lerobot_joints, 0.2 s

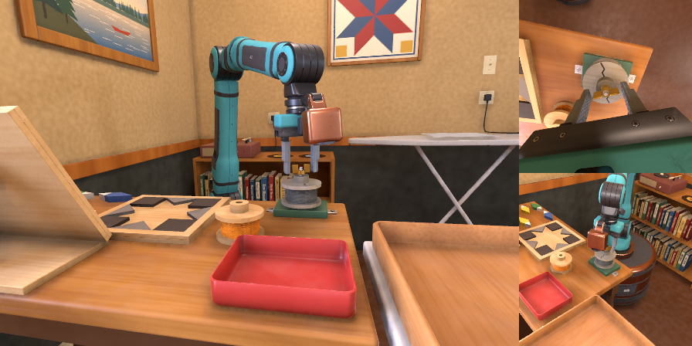R joints -22 7 98 0 76 11, 671 250 906, -1 0 -100, -20 98 0, 54. Camera 1331 155 1023, -98 0 -19, 1 100 -3
{"j1.pos": -22.2, "j2.pos": 6.7, "j3.pos": 97.7, "j4.pos": 0.2, "j5.pos": 75.6, "j6.pos": 10.8, "grip.pos": 49}

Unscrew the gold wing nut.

{"j1.pos": -22.4, "j2.pos": 6.7, "j3.pos": 97.6, "j4.pos": -0.2, "j5.pos": 75.6, "j6.pos": 48.1, "grip.pos": 49}
